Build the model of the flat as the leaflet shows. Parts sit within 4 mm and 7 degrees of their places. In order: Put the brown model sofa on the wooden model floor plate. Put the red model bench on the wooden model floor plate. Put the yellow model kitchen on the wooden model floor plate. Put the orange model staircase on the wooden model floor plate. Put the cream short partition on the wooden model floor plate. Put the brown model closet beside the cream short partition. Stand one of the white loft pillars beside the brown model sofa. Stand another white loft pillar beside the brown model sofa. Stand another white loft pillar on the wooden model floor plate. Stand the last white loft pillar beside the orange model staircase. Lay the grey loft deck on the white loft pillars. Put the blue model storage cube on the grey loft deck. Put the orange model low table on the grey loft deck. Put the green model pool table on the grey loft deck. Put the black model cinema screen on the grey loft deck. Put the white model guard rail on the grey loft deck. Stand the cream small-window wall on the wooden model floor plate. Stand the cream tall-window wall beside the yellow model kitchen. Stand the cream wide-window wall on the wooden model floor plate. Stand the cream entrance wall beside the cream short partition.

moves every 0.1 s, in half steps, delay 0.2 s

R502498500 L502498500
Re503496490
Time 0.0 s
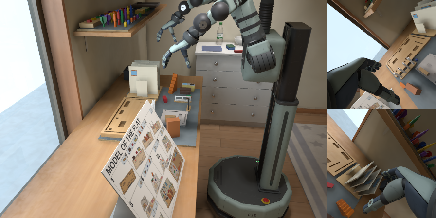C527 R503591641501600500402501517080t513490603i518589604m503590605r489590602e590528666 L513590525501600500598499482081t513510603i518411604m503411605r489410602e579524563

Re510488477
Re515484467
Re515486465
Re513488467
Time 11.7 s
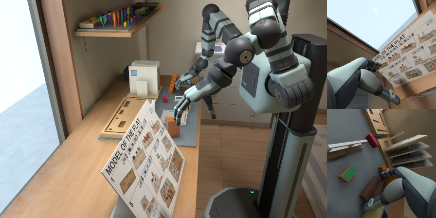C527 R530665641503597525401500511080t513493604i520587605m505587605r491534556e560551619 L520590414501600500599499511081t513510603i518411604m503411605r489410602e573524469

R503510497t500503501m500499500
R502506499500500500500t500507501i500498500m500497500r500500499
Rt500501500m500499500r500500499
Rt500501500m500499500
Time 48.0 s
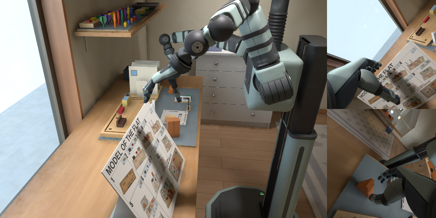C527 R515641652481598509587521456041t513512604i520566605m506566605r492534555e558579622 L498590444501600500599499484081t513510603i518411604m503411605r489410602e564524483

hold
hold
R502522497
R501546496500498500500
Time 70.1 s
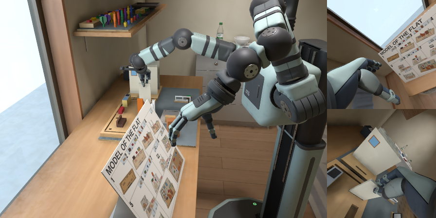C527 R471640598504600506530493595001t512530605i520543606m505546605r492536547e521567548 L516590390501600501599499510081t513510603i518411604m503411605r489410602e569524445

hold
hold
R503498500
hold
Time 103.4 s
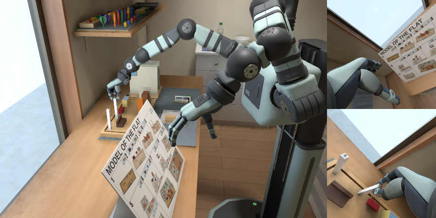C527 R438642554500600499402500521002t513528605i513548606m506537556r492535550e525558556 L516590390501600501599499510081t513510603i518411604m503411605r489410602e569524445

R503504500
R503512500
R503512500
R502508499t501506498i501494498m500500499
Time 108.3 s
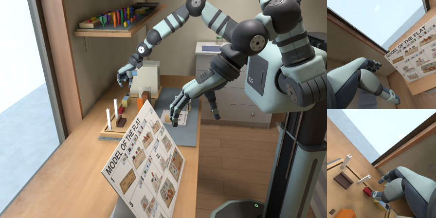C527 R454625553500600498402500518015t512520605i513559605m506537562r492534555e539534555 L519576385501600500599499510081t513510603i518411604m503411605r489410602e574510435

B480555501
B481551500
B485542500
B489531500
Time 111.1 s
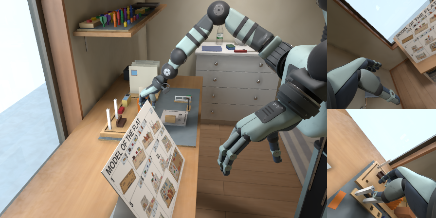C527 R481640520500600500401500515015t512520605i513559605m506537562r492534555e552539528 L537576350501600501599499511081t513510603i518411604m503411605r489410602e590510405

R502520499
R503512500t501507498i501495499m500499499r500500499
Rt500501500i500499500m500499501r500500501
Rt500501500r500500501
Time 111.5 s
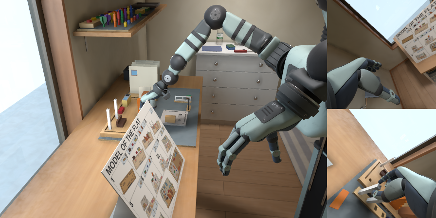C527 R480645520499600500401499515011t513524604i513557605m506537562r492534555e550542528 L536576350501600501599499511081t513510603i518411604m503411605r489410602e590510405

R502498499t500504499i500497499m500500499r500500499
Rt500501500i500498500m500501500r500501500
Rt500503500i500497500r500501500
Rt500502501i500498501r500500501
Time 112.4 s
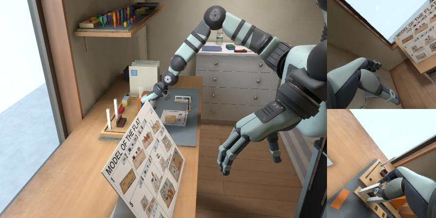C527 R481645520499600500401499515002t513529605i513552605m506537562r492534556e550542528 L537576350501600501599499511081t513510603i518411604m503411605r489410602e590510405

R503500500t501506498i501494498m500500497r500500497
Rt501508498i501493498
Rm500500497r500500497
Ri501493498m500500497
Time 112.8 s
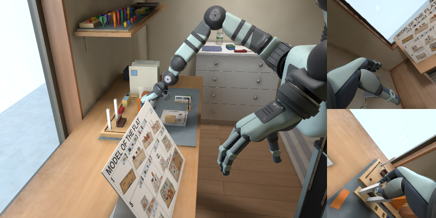C527 R481645520499600500401499515001t513530605i513551605m506537560r492534553e550543528 L537576350501600501599499511081t513510603i518411604m503411605r489410602e590510405

Rr500500498
Rm500500497r500500498
R502498499
R503492500
R503486500r500501499
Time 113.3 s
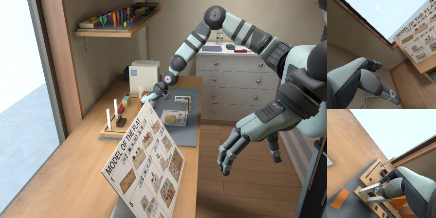C527 R481645520499600500401499515001t513531605i513551605m506537556r492534550e550542528 L537576350501600501599499511081t513510603i518411604m503411605r489410602e590510405

R503476500
R500466500
R486462502
R470464505500502500500
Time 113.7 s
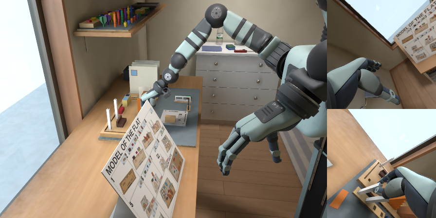C527 R481641521499600500401499515001t513531605i513551605m506537555r492535550e552539528 L536576350501600501599499511081t513510603i518411604m503411605r489410602e590510405

R448474508
R434490509500502500500
R444508509
R467518505
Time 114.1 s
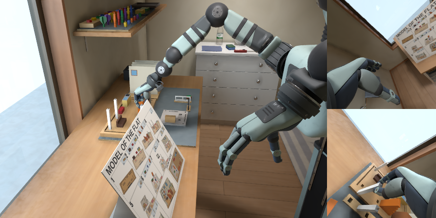C527 R470636522500600500401500516001t513531605i513551605m506537555r492535550e549542525 L537576350501600501599499511081t513510603i518411604m503411605r489410602e590510405

R489512502
R500502500
hold
hold
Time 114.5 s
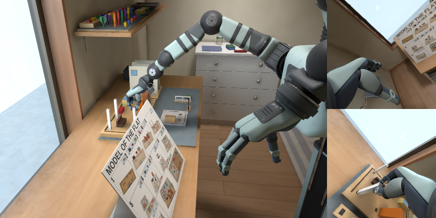C527 R465639523500600500401500516001t513531605i513551605m506537555r492535550e547546524 L536576350501600501599499511081t513510603i518411604m503411605r489410602e590510405

R500502500498502501500
hold
hold
R504498499
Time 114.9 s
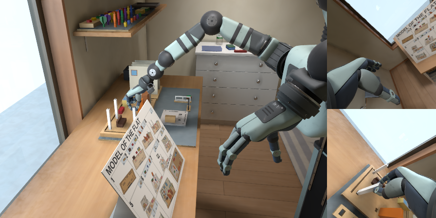C527 R465639523499600499401499517001t513531605i513551605m506537555r492535550e547547524 L536576350501600501599499511081t513510603i518411604m503411605r489410602e590510405

R504498499
hold
hold
R502500499500502500500
R502502499
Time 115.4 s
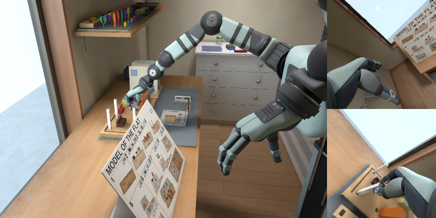C527 R465639523499600499401499517001t513531605i513551605m506537555r492535550e547547524 L537576350501600501599499511081t513510603i518411604m503411605r489410602e590510405

R502506499
R503510500
R504508499
hold
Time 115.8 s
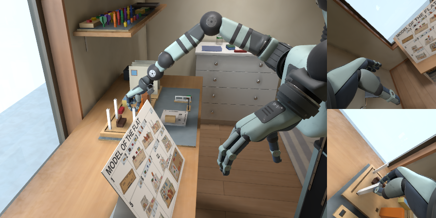C527 R465640523499600499402499518001t513531605i513551605m506537555r492535550e546548524 L537576350501600501599499511081t513510603i518411604m503411605r489410602e590510405

hold
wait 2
R502504499
R502510499
R503512500
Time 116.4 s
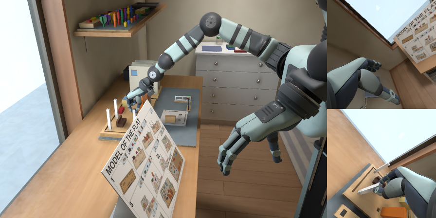C527 R465641523499600499402499518001t513531605i513551605m506537555r492535550e546548524 L537576350501600501599499511081t513510603i518411604m503411605r489410602e590510405

R503508500t500505498i501495498r500500499
R503504500t500502500i500498500r500500499
Rt500499500i500501500r500500501
Rr500500501
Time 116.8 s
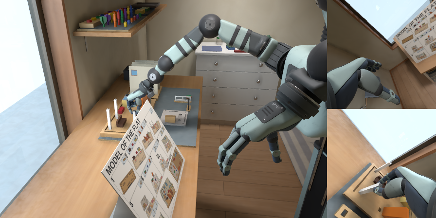C527 R465644523499600499402499518001t513530605i513551605m506537555r492535549e545550524 L536576350501600501599499511081t513510603i518411604m503411605r489410602e590510405

Rt500499500i500501500
Rt500499500i500501500
Rt500497500i499503500
Rt500494500i499505500m500500502r500499502
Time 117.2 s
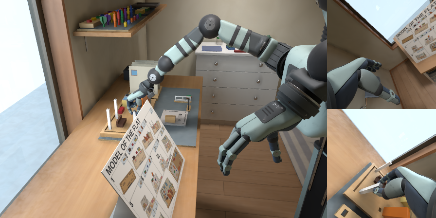C527 R465644523499600499402499518004t513529605i513553606m506537555r492535550e545550524 L536576350501600501599499511081t513510603i518411604m503411605r489410602e590510405

Ri500503500m500501503r500499503
Ri500501500r500499504
Ri500499500m500500502r500500503
Rm499500502r500500502
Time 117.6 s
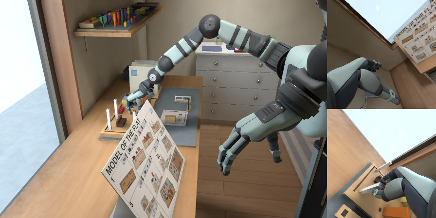C527 R465644523499600499402499518011t513523605i513557606m506538558r492534553e545550524 L537576350501600501599499511081t513510603i518411604m503411605r489410602e590510405

R502496499r500500502
R502488499m500500502r500500501
R502480499
R503470500
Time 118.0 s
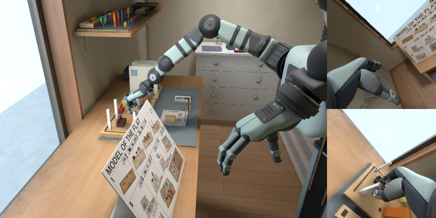C527 R465643523499600499402499518011t513523605i513556606m505538560r492534555e545549524 L536576350501600501599499511081t513510603i518411604m503411605r489410602e590510405

R506462500m500500501
R519460507t500497500i500503500
R536464517
R560476530500498497500m500499501
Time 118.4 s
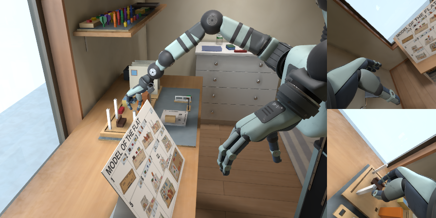C527 R467636523499600499402499518012t513522605i513556606m506537561r492534555e548544525 L536576350501600501599499511081t513510603i518411604m503411605r489410602e590510405

R574492536500496497500
R562510531502496499500
R541522520
R521518509500498500500
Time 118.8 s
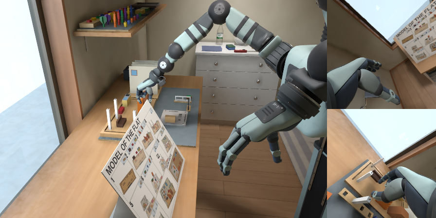C527 R479634530500600500401500516015t512520605i513559606m506537562r492534555e556537533 L537576350501600501599499511081t513510603i518411604m503411605r489410602e590510405

hold
hold
hold
hold
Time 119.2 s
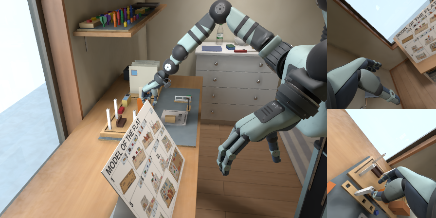C527 R482637532500600500401500515015t512520605i513559606m506537562r492534555e557538534 L536576350501600501599499511081t513510603i518411604m503411605r489410602e589510405

hold
R504514499e494514505
R504528499501498502500
R504532499
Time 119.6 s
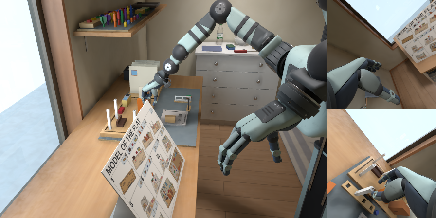C527 R482638531500600500401500515015t512520605i513559606m506537562r492534555e556539535 L537576350501600501599499511081t513510603i518411604m503411605r489410602e590510405

R502528499t500503500i500497500
R502520499t500506499i500495499
R503512500t500503500i500498500
R504506499
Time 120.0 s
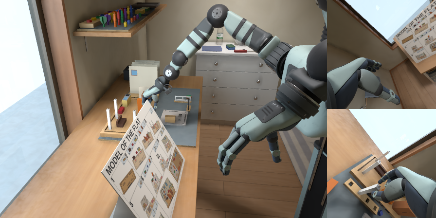C527 R482644531500600500401500514011t513522605i513556605m506537562r492534555e554543535 L536576350501600501599499511081t513510603i518411604m503411605r489410602e590510405

Rt500499500
R502498499
Rt500503500i500497500
Rt500506500i500494500
Ri500494500
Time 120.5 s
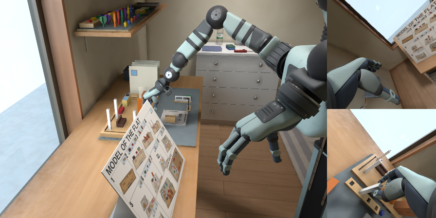C527 R482645531500600500401500514010t512523605i513556606m506537562r492534555e554543535 L537576350501600501599499511081t513510603i518411604m503411605r489410602e590510405

Rt500506500i501493500
Rt500505500i501493500
Rt501503499i501496499
Rt501507497i501492497m500500498r500500498
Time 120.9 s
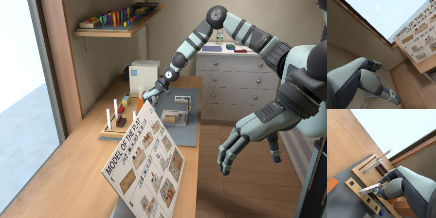C527 R482645531500600500401500514002t513529605i513550606m506537562r492534555e554543535 L537576350501600501599499511081t513510603i518411604m503411605r489410602e590510405

Ri501493497m500500497
Rt500510497i501491497r500500497
Rm500500497
hold
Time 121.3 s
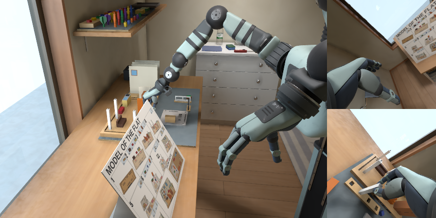C527 R482645531500600500401500514001t513529605i513549606m506537560r492534554e554543535 L536576350501600501599499511081t513510603i518411604m503411605r489410602e590510405

Rt501509498m500500497r500500498
hold
hold
R502492499m500500498r500501498
R502484499
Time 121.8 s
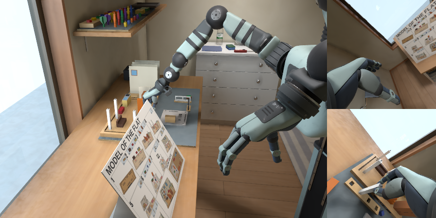C527 R482645531500600500401500514001t512529605i513549606m506537556r492534551e554543535 L537576350501600501599499511081t513510603i518411604m503411605r489410602e590510405

R503474500
R501468502
R495468510
R486470520500502500500
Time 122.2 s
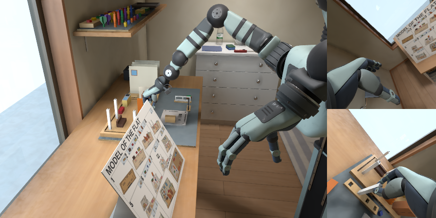C527 R482642532500600500401499514001t512529605i513549606m506537555r492535549e555540535 L536576350501600501599499511081t513510603i518411604m503411605r489410602e590510405

R472476541499506498500
R459484557499506498500
R457494561500506500500
R463500556
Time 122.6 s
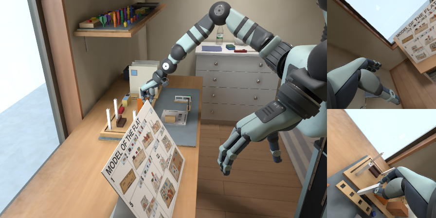C527 R477636538500600500401500517001t512529605i513549606m506537555r492535549e555542536 L537576350501600501599499511081t513510603i518411604m503411605r489410602e590510405

R473508539500504500500
R486514523
R495510510
hold
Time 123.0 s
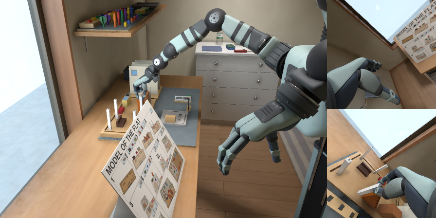C527 R469637549501600499402501520001t512529605i513549606m506537555r492535549e552548537 L536576350501600500599499511081t513510603i518411604m503411605r489410602e590510405

hold
R503498497
hold
hold
R503498497
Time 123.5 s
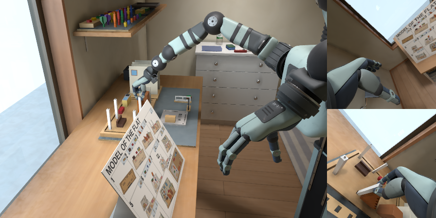C527 R469639549501600500402501520001t512529605i513549606m506537555r492535549e552549537 L537576350501600501599499511081t513510603i518411604m503411605r489410602e590510405

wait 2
R503498497501502502500
R503500497500502503500
R502500499
hold
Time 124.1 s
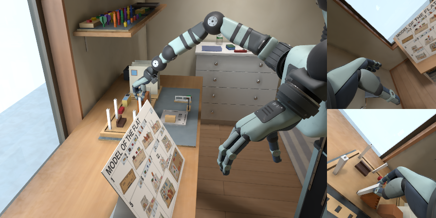C527 R469639549500600500402500521001t512529605i513549606m506537555r492535549e552549537 L537576350501600501599499511081t513510603i518411604m503411605r489410602e590510405

Rt502509497
hold
hold
hold
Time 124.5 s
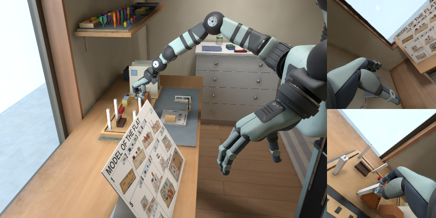C527 R469639549499600499402500521001t513529605i513549606m506537555r492535549e552549537 L536576350501600501599499511081t513510603i518411604m503411605r489410602e590510405

R503500500
R503508500
R503512497
R503508497
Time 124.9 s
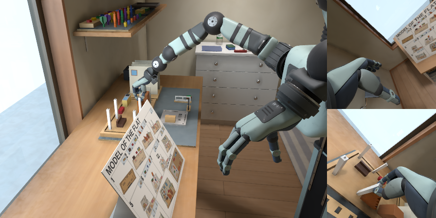C527 R469639549499600499402500521001t513529605i513549606m506537555r492535549e552550537 L537576350501600501599499511081t513510603i518411604m503411605r489410602e590510405

hold
hold
hold
R504494499
